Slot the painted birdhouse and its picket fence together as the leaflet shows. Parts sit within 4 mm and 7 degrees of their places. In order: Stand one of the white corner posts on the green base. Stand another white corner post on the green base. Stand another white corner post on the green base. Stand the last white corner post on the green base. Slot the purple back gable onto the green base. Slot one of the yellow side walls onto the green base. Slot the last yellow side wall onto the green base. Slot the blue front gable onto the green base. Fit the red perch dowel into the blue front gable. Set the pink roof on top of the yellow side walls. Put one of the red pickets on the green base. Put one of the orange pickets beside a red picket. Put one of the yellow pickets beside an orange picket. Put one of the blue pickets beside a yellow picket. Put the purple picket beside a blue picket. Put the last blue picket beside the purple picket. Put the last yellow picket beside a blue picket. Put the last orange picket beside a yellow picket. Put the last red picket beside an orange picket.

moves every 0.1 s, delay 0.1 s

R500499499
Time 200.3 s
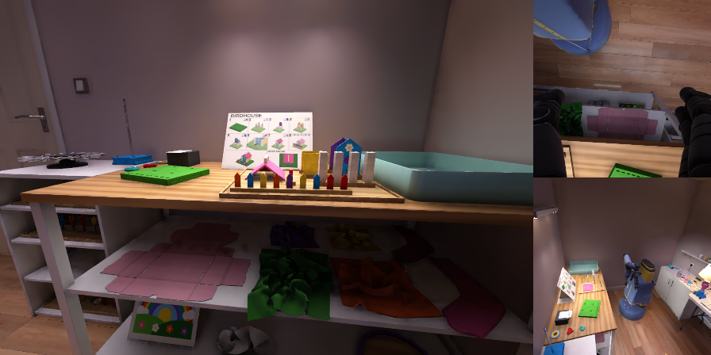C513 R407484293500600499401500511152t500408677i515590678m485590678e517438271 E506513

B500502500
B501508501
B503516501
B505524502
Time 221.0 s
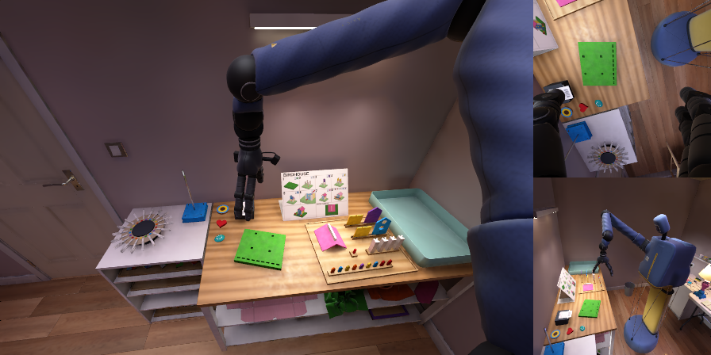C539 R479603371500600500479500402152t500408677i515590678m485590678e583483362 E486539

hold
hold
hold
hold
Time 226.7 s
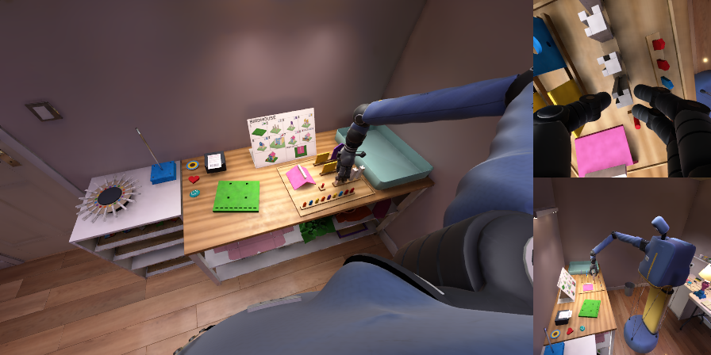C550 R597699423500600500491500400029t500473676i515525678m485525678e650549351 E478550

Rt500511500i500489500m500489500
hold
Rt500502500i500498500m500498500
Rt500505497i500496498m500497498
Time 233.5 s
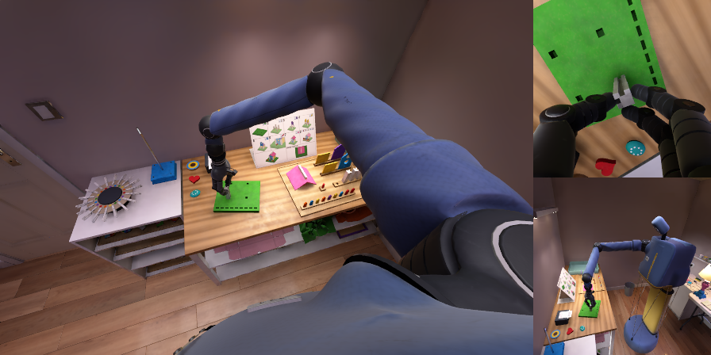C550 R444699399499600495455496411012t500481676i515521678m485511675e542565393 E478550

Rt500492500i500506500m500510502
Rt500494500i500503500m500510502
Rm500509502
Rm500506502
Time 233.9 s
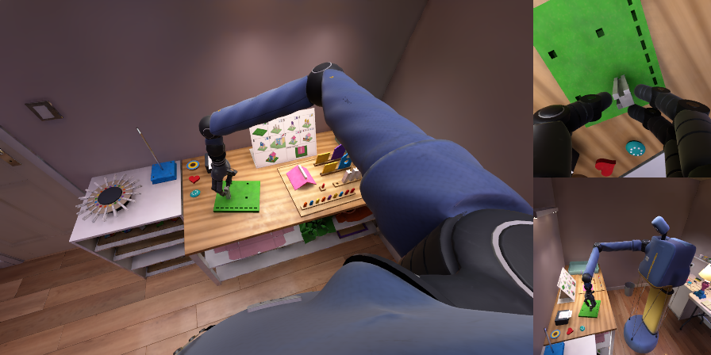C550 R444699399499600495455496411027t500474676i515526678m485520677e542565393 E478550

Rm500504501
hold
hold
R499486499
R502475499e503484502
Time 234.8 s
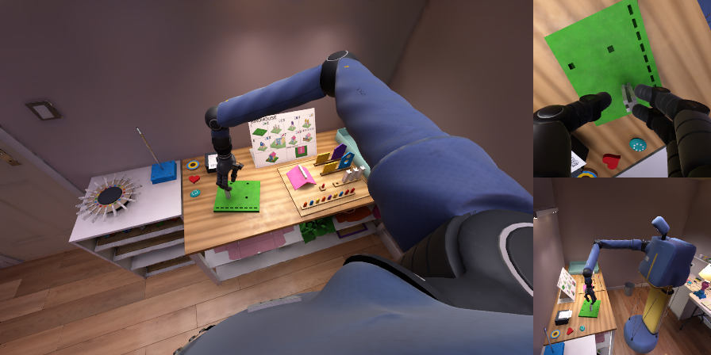C550 R454690401499600496456496410030t500474676i515526678m485526678e551558394 E478550

R564498509500496499500e554491495
R563498509500495500500
R562497509500495500500
R564498508500495499500
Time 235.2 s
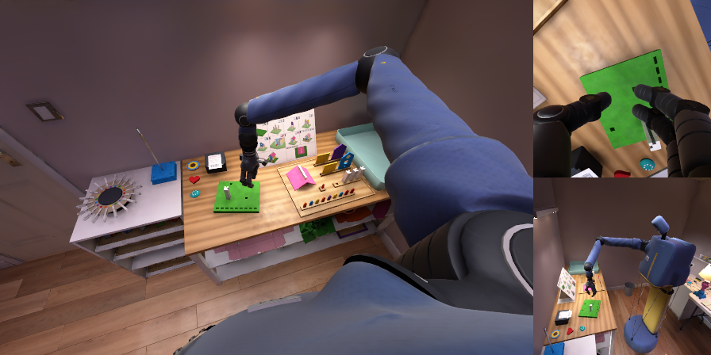C550 R482690405499600496462496408030t500474676i515526678m485526678e575555392 E478550

R564497509501495499500
R563497509501496499500
R564497509500496499500
R563498508500495500500e548491480
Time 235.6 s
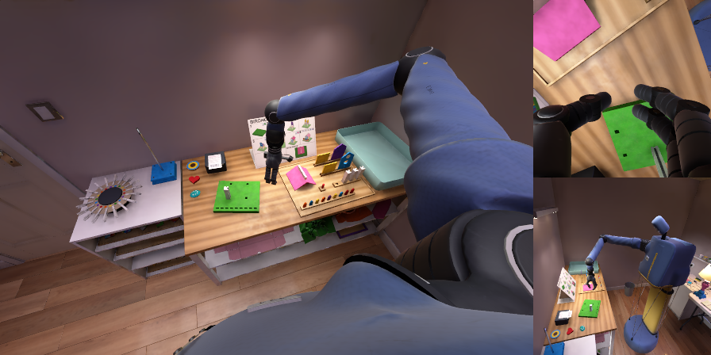C550 R510689409500600497468497405030t500474676i515526678m485526678e599553385 E478550

R563498509501495500500e546489478
R562496510501495500500e546493476
R563496509501495499500e545497475
R563498508501495499500e542500473
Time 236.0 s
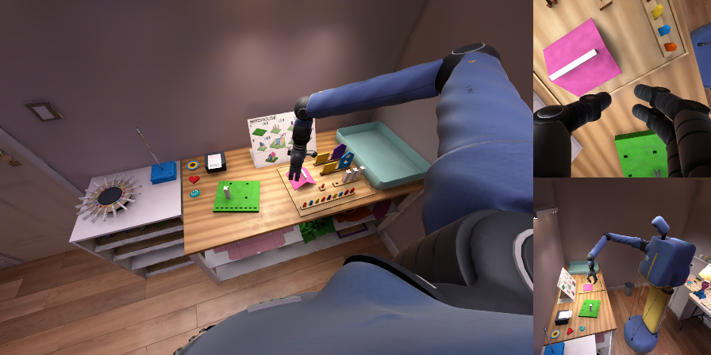C550 R537688414500600498476498403030t500474676i515526678m485526678e620549374 E478550

R564498509501495499500e540500472
R564497510501496499500e537500472
R564496510501496500500e534500471
R563498509501495500500e531499472
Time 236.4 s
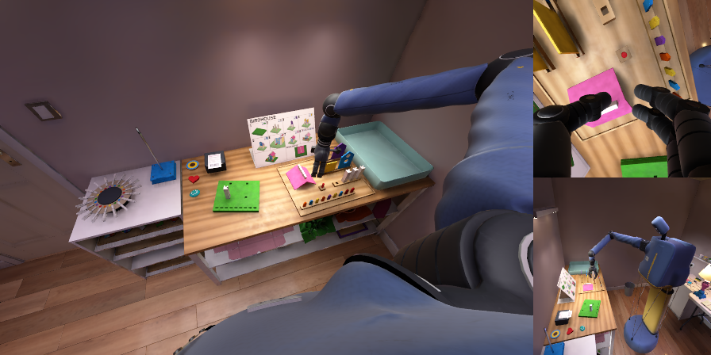C550 R565687418500600499483499401030t500474676i515526678m485526678e638548362 E478550

R563498509501495499500e530508472
R562497509501496499500e527512472
R559497508500497499500e521507477
R553498508501498500500e517503482
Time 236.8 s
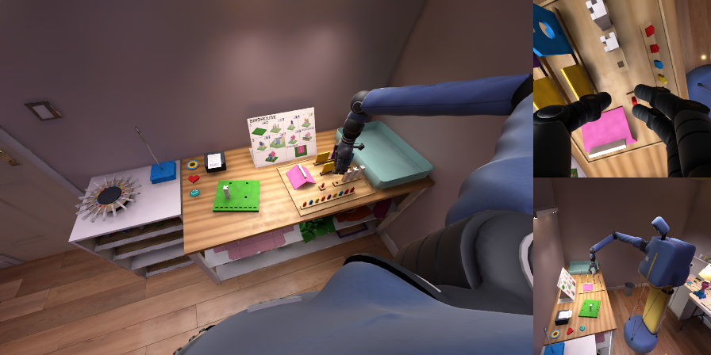C550 R593686423500600500490500401030t500474676i515526678m485526678e652550348 E478550

R538505505e510503491
R521509502501499499500
R507507500
hold
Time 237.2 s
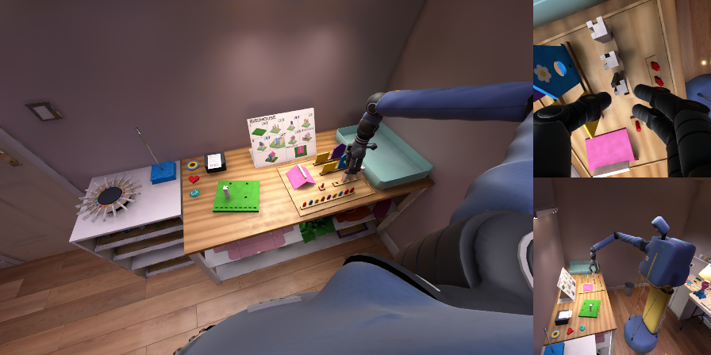C550 R607689425500600500492500400030t500474676i515526678m485526678e656551343 E478550

hold
hold
hold
hold
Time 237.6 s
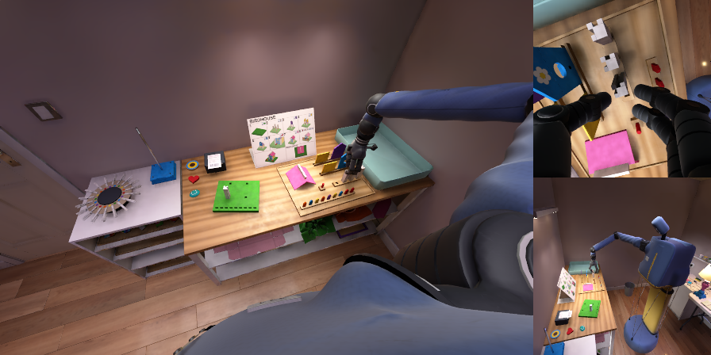C550 R607690425501600500492500400030t500474676i515526678m485526678e657551343 E478550

hold
R498498500
hold
hold
hold
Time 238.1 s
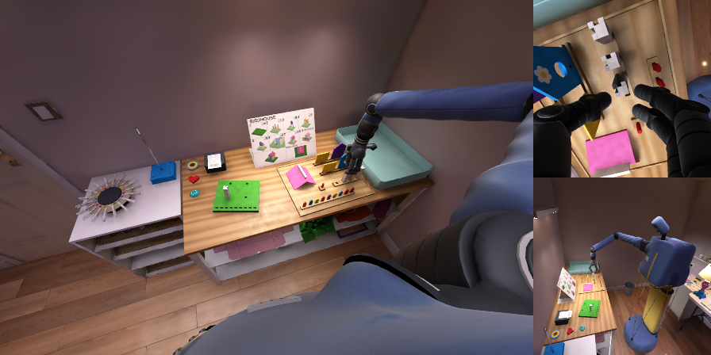C550 R607690425501600500492501400030t500474676i515526678m485526678e656551343 E478550

R500507499
R500516500500501501500
R499520500
R499518499
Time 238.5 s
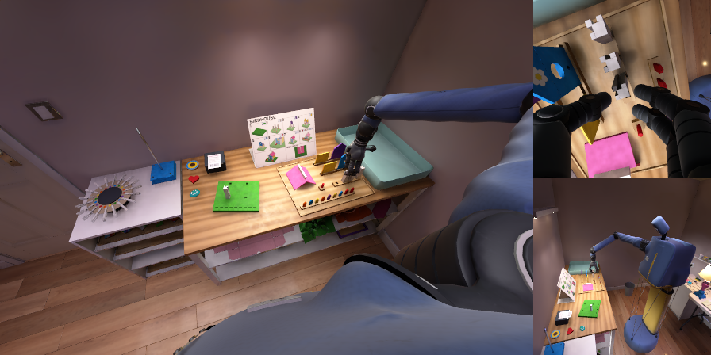C550 R607693426500600500491500400030t500474676i515526678m485526678e655552344 E478550

R500510499
hold
hold
Rt500503501i500495500m500496500
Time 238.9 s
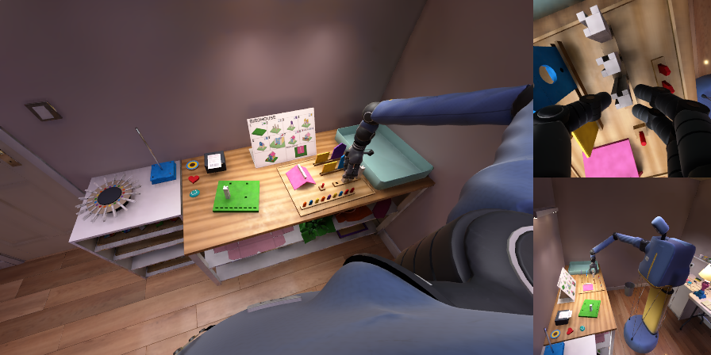C550 R607699426500600500491500400030t500474676i515526678m485526678e654554345 E478550

Rt500511501i500488500m500488500
Rt500501500i500498500m500499500
Rt500506498i500495498m500495499
Rt500501500i500499500m500495500
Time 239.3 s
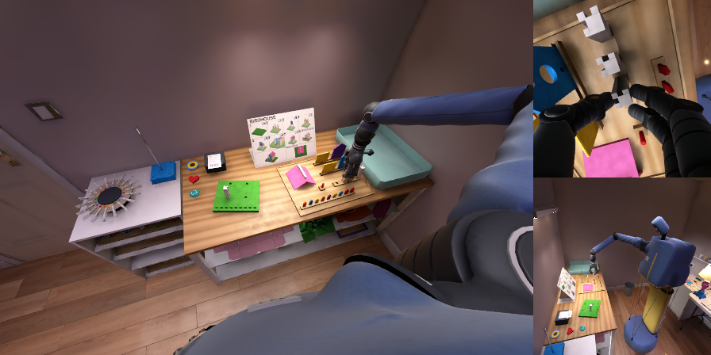C550 R607699426500600500491500400017t500480677i515519679m485519678e654554346 E478550

Rt500507499i500495499m500495499
Rt500510497i500492498m500493498
Rt500512495i500489496m500493497
Ri500488496
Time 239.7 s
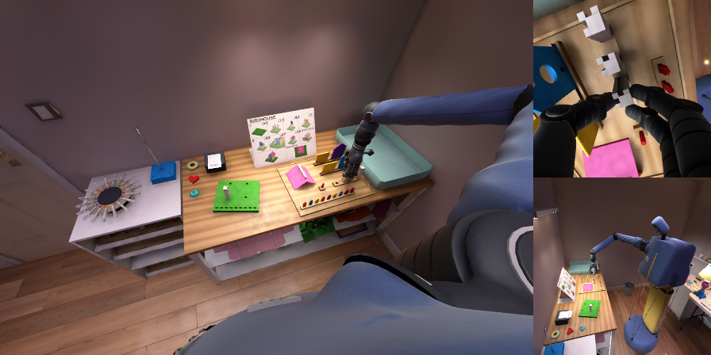C550 R607699426500600500491500400013t500482676i515519678m485515677e654554345 E478550

hold
Rt500509497i500487496
hold
hold
R499486499
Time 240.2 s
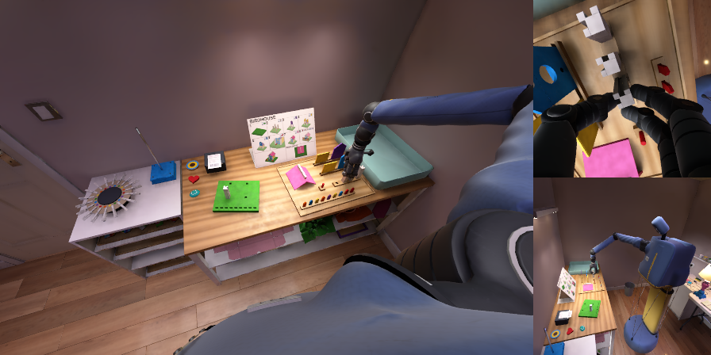C550 R607699426500600500491500400009t500483676i515519678m485509675e654554346 E478550

R496474498
R481471494500499500500
R464474490499496500500
R449477488499492499500e486492518
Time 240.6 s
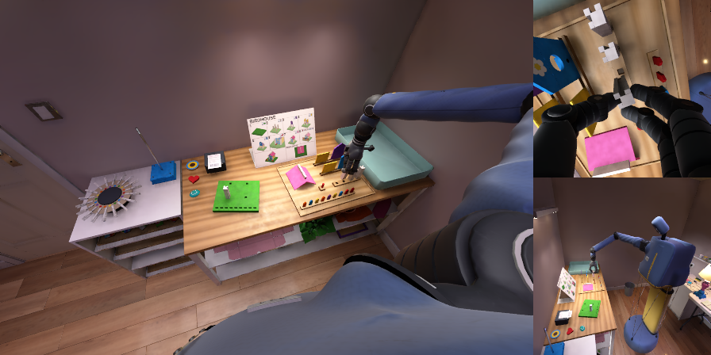C550 R602690425499600500492500400008t500484676i515520679m485509675e656552344 E478550

R441481487499488499500e480491523
R437482487499485500500e478494524
R437483485499483500500e475494525
R437483485499483500500e472492527
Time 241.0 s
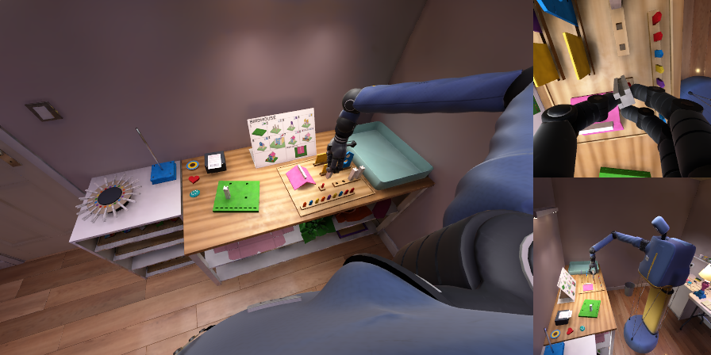C550 R577682419500600500511500401008t500484676i515520679m485509675e649549351 E478550

R436484485499482500500
R437487485499482500500
R437491485499483500500
R436494485499483500500e456495531
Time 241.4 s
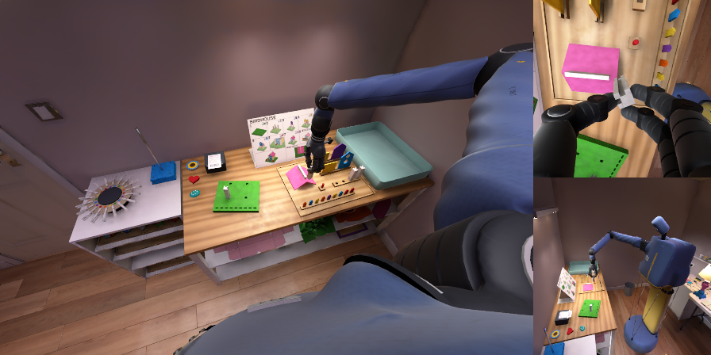C550 R549677414501600499537499407008t500484676i515520679m485509675e636546364 E478550

R436496485499482499500
R435499485500482499500
R436504484499483500500e449503527
R437507485499483500500t500508497i500486495e446503526
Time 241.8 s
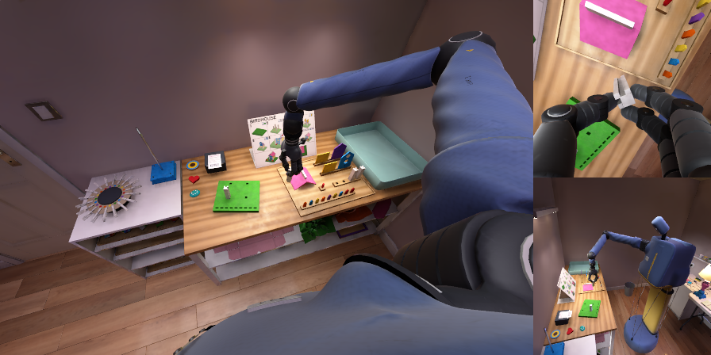C550 R522676407503600499560497420008t500484676i515520679m485509675e615544377 E478550

R437508485500482500500e443506523
R437510485500482500500e441506521
R438514484500483500500
R437511487500485500500
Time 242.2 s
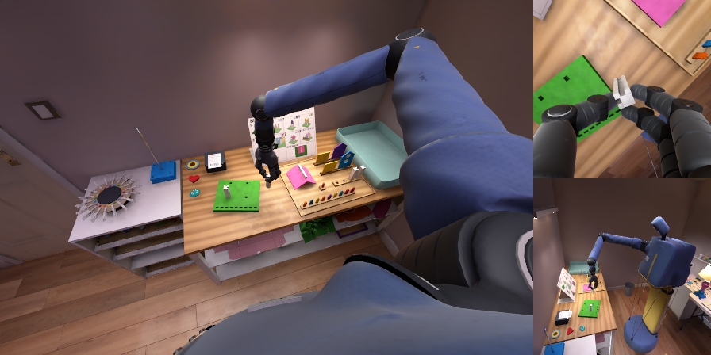C550 R494681401504600498579496439008t500484676i515519679m485509675e589546388 E478550

R442514485500487500500
R450513488501491500500e450511508
R462514491501495501500e461511505
R480514494500498501500
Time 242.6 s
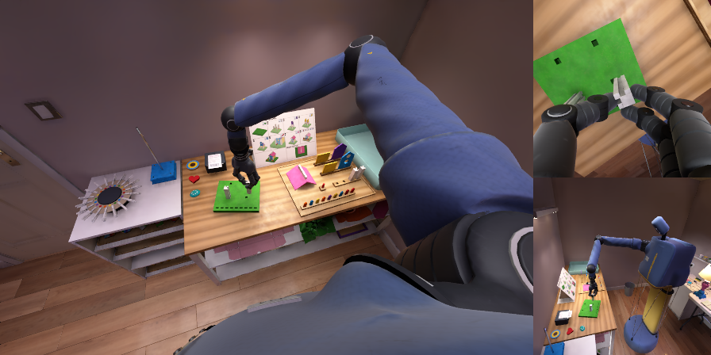C550 R471687396505600500588495454008t500484676i515519679m485509675e564549393 E478550

R494512497
R500507498
R500501499
hold
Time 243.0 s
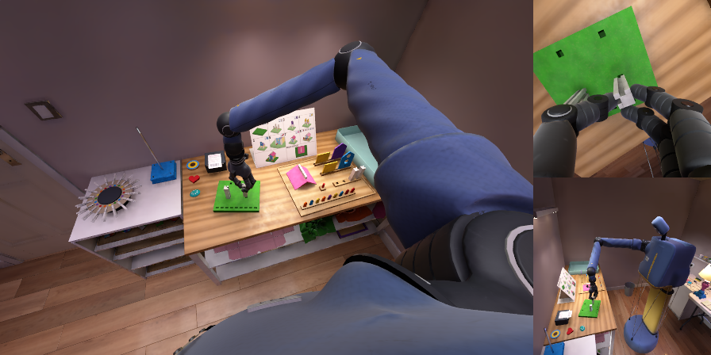C550 R468692395504600499589496454008t500484676i515519679m485509675e558553394 E478550

hold
R499504499501498499500
R500508500501497498500
R500507500501498498500
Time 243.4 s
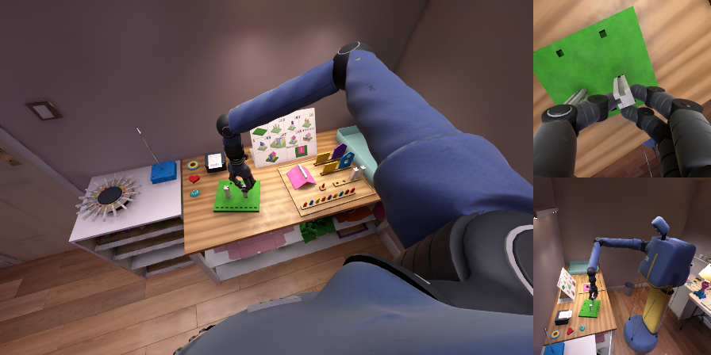C550 R468694396505600500590495456008t500484676i515519679m485509675e558553394 E478550

hold
R500500498
R500501498
R500502499t500507497i500485494
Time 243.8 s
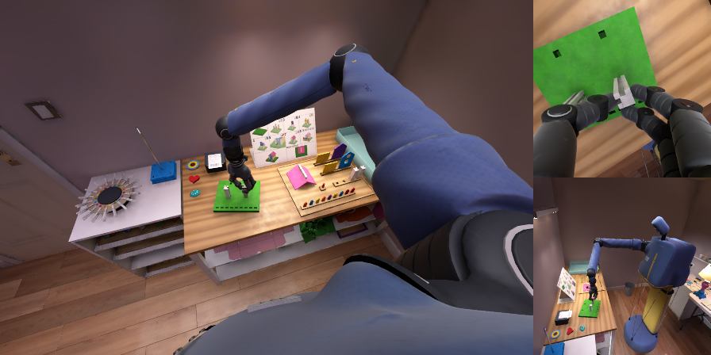C550 R468695396507600501590494457008t500484676i515519679m485509675e556554394 E478550

R499501499
R499500499
hold
hold
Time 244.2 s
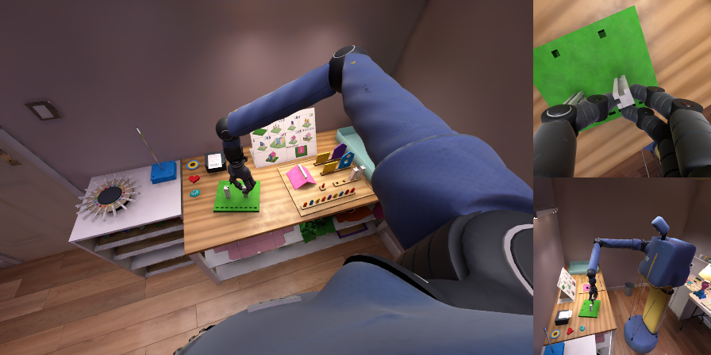C550 R468697396507600501590494457009t500483676i515519678m485509675e556555394 E478550

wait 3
R500498498
hold
hold
R500499499
hold
hold
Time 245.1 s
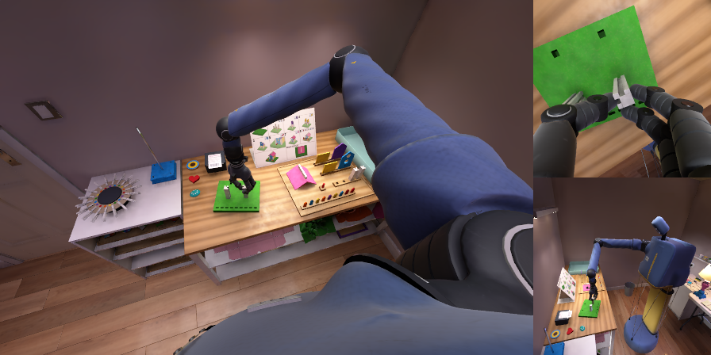C550 R468696396506600501590494457009t500483676i515519678m485509675e556555394 E478550

R500503498
R500507498500499500500t500506498i500489496
R500506499t500502499i500496499
R500501499t500499500i500501500m500501500
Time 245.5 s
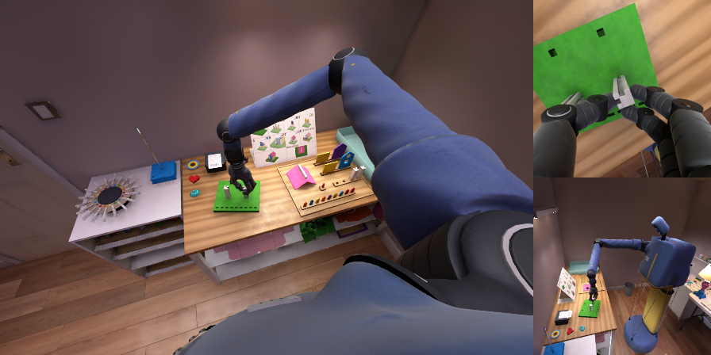C550 R468699396506600500591494458009t500483676i515519678m485509675e556556394 E478550

Rt500498500i500502500m500502500
Rt500497500i500503500m500504500
Rt500496500i500504500m500505500
Rt500492500i500506500m500511502
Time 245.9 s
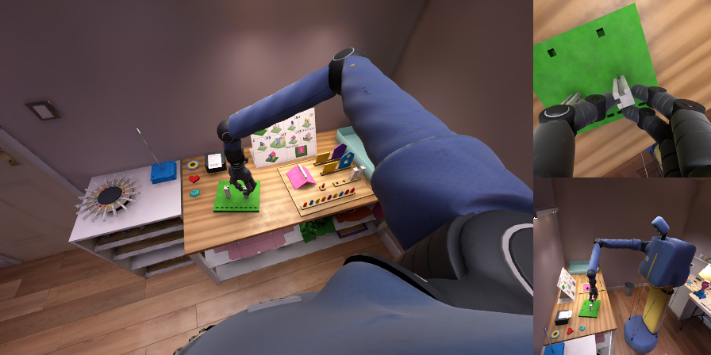C550 R468699396506600501591494458014t500480676i515522679m485512675e556557394 E478550

Ri500504499m500511502
Rm500510502
hold
Rm500503501
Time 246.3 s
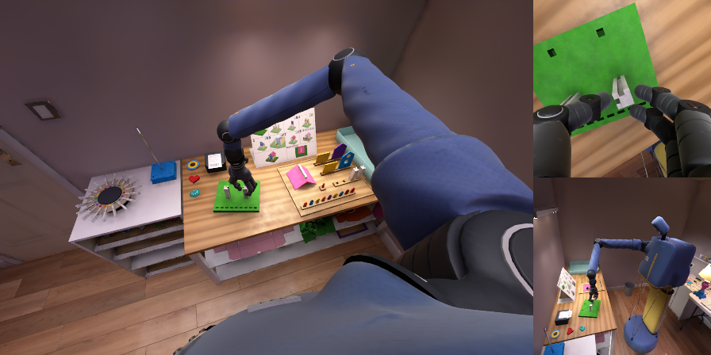C550 R468699396506600501591494458029t500473676i515526678m485523677e556557394 E478550

Ri500500501m500502501
hold
Ri500499500
hold
R500497499
R500487499
R501476499
R510469501500501500500
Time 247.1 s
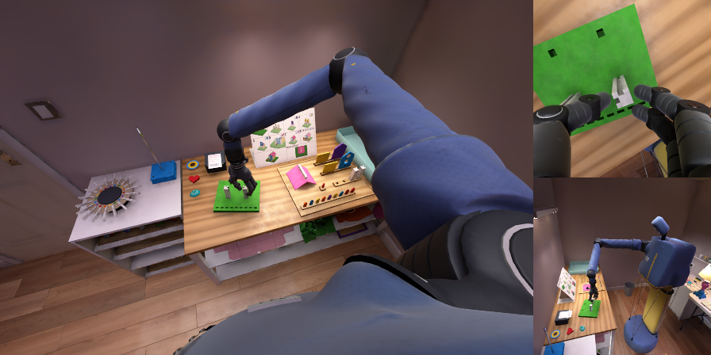C550 R469697396506600501590494458030t500473676i515525678m485525678e557556394 E478550

R522470503500503500500
R539478507499506501500
R554486511499510500500
R561491513500513500500e558492489
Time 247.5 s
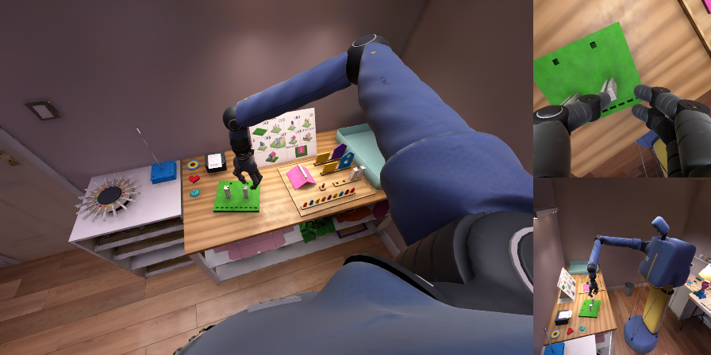C550 R478685398505600500589495454030t500473676i515525678m485525678e570549393 E478550

R560493513500515501500
R558493512500516501500
R559494511500516500500
R559493512501515500500
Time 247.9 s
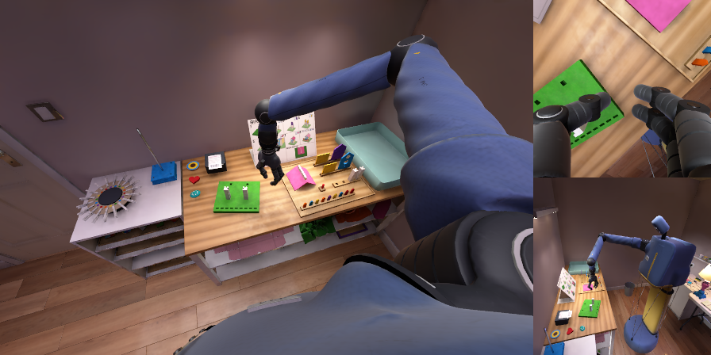C550 R504684404504600499576496435030t500473676i515525678m485525678e595548386 E478550

R560495513501515500500
R560496512500516500500
R559497512500516500500e543495475
R559498512501516500500
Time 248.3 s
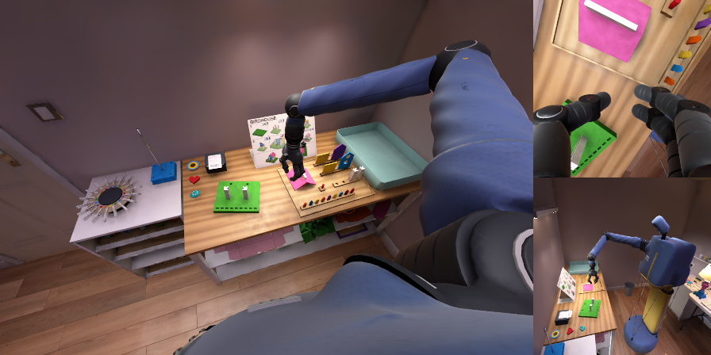C550 R530682410503600499559497419030t500473676i515525678m485525678e619548375 E478550

R558497512501515500500
R560498513501515500500
R559501512501515500500e534502473
R560502512501516500500
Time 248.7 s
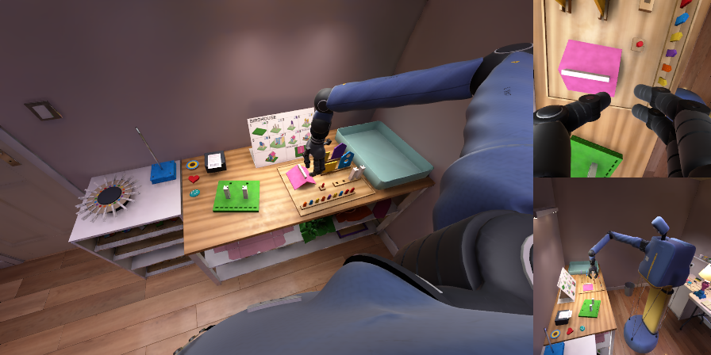C550 R556680415502600499539498408030t500473676i515525678m485525678e637546363 E478550

R559503513501516500500
R559504512501516500500
R560504513501516500500e523503478
R559504512501515500500
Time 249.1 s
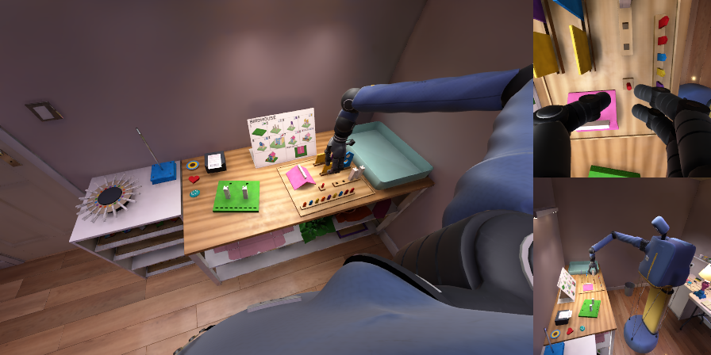C550 R583683421501600499515499401030t500473676i515525678m485525678e649549351 E478550

R558504512501513499500
R554504511501510499500
R548505510501507500500
R533508506501504500500
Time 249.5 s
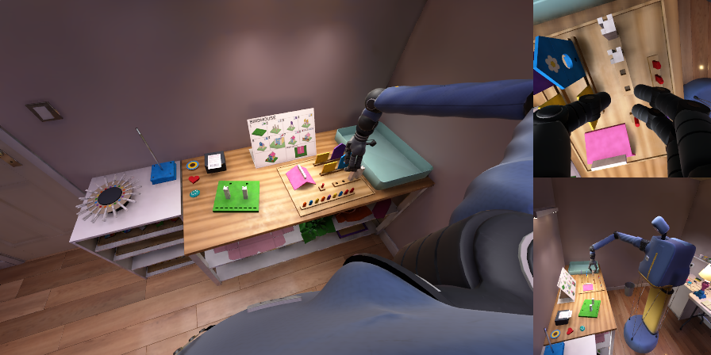C550 R608686427500600500496500400030t500473676i515525678m485525678e657550343 E478550

R517511503501502499500
R505507501
R501501499
hold
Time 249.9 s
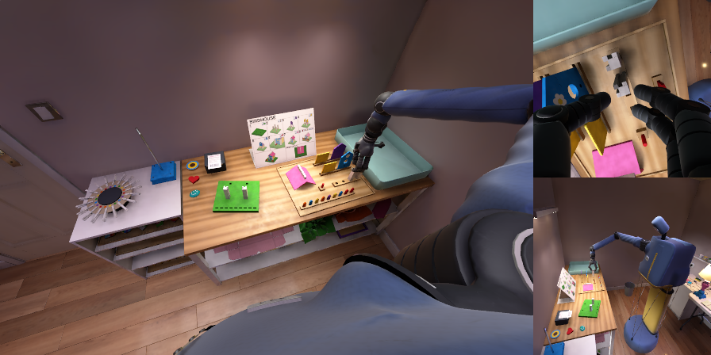C550 R618690429500600500492500400030t500473676i515525678m485525678e657552341 E478550

hold
hold
hold
R498498499
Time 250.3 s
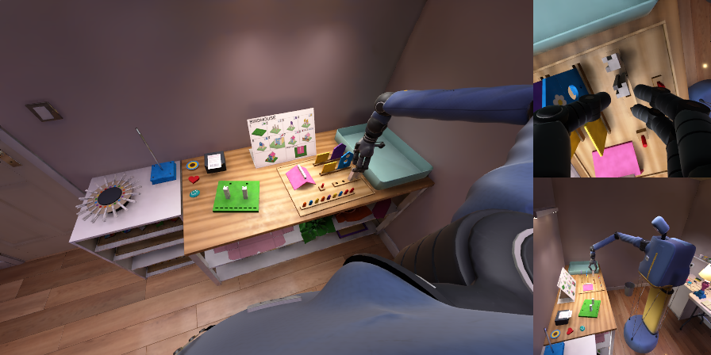C550 R618690429501600501492501400030t500473676i515525678m485525678e658552341 E478550

hold
hold
hold
R499507499
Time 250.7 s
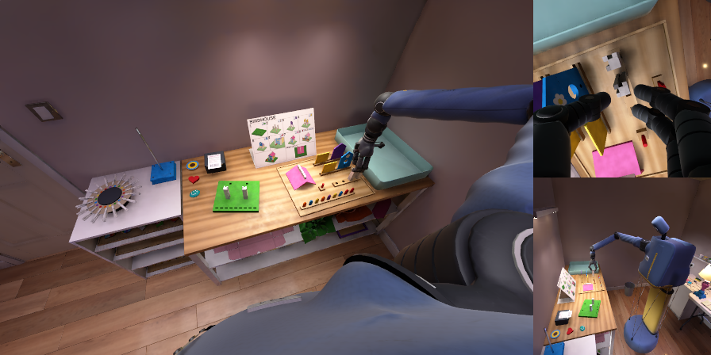C550 R618690429501600501492501400030t500473676i515525678m485525678e658552341 E478550

R499517499500500501500e492503510
R499520499
R499517499
R499510498500500500500
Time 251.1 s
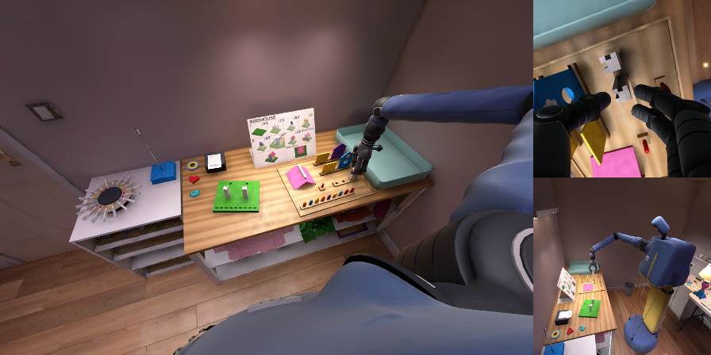C550 R618696430500600500492500400030t500473676i515525678m485525678e656553343 E478550

hold
hold
Rt500503500i500496500m500496500
R500498499t500511500i500489500m500489500
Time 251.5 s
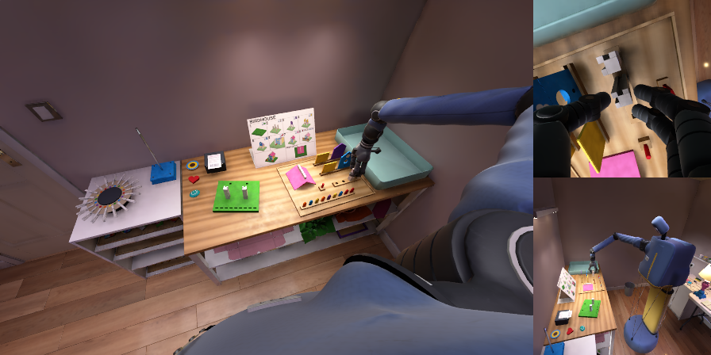C550 R618699429500600500492500400030t500473676i515525678m485525678e655554344 E478550

Ri500489500m500489500
Rt500501500i500499500m500499500
Rt500502499i500497499m500498499
Rt500507497i500494497m500496498
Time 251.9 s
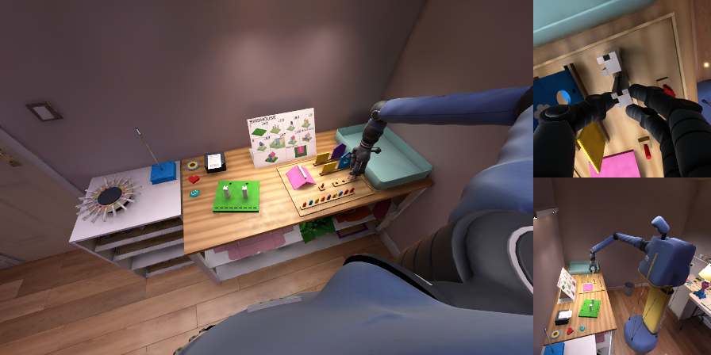C550 R618699430500600500492500400015t500480677i515519679m485516678e655554344 E478550

Rt500510496i500492497m500493497
Ri500492497
Rt500509497i500490497m500495499
hold
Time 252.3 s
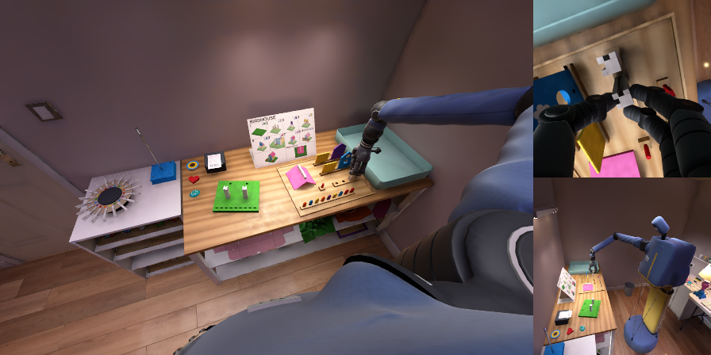C550 R618699429500600500492500400011t500482675i515519678m485512676e655554344 E478550

Rm500498500
R499496499i500488496m500498499
R499485499i500487496
R497475498
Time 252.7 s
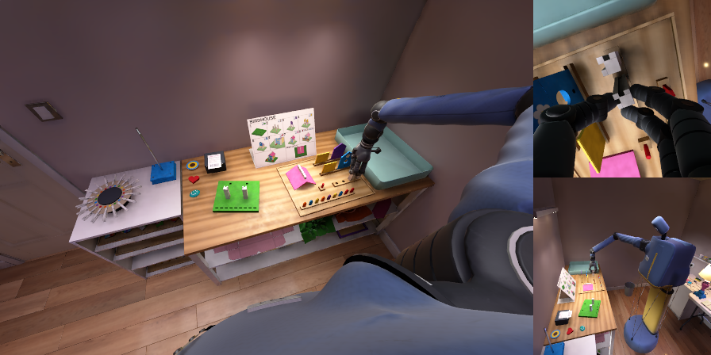C550 R618699430500600500492500400009t500483675i515519678m485509675e655554344 E478550

R481472498500502500500
R462475498500504500500
R447480497499509500500e484494519
R438484497499514500500
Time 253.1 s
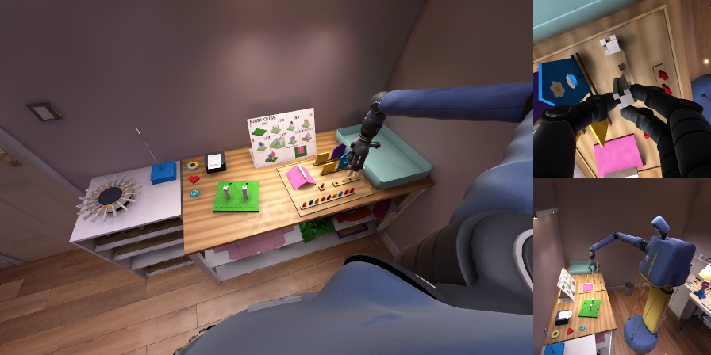C550 R610689429500600501489501401008t500483675i515519678m485508675e656551344 E478550

R435484498499519500500
R435485496499523500500
R436484496499524500500e472497528
R436485496499524500500
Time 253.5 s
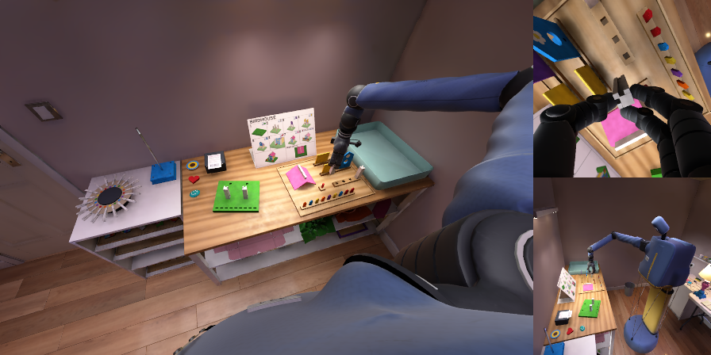C550 R583683428500600500462500407008t500483675i515519678m485508675e647550353 E478550

R436486497499524500500
R436488497499524501500
R435491497499525501500e463501528
R435493496499525500500e459502529
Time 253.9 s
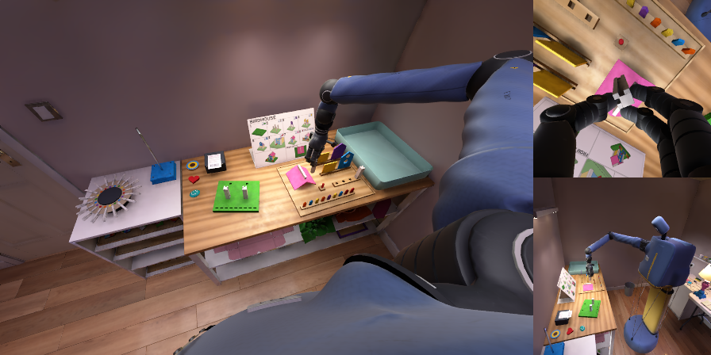C550 R555677428499600499432499427008t500483675i515519678m485508675e633549365 E478550

R434494497499524500500e457505528
R435497496499524501500e458509525
R436499496500524501500e457509523
R436501496500524501500e454509522
